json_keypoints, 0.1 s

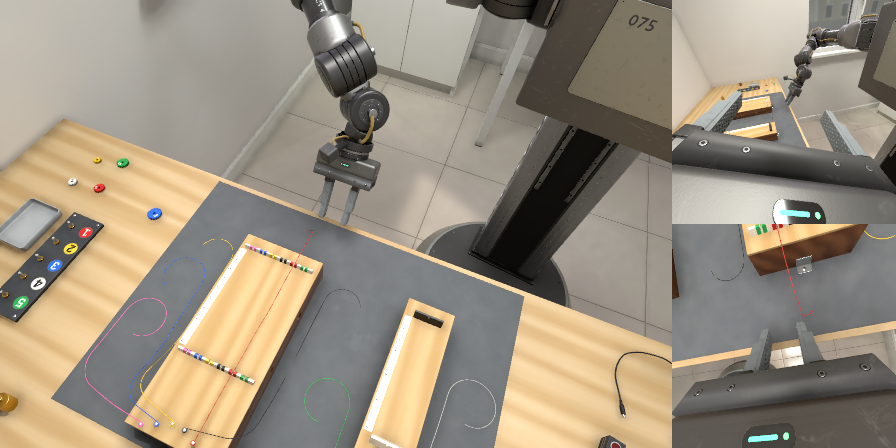R 432 -383 845, 54 7 -84, 13 -99 0, 35. L 465 151 1140, -6 -100 -7, -94 8 -32, 110. Camera 880 -149 1536, -51 -26 -82, -51 86 4
{"right": {"points": [366.8, -391.4, 945.3, 428.4, -355.6, 844.8, 435.8, -410.1, 845.0]}, "left": {"points": [472.3, 270.0, 1148.8, 403.4, 155.9, 1119.5, 526.1, 145.2, 1161.3]}}

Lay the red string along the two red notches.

{"right": {"points": [384.2, -391.5, 980.4, 445.1, -351.4, 879.8, 453.7, -414.8, 880.1]}, "left": {"points": [472.1, 270.4, 1148.9, 403.2, 156.3, 1119.6, 525.8, 145.6, 1161.4]}}
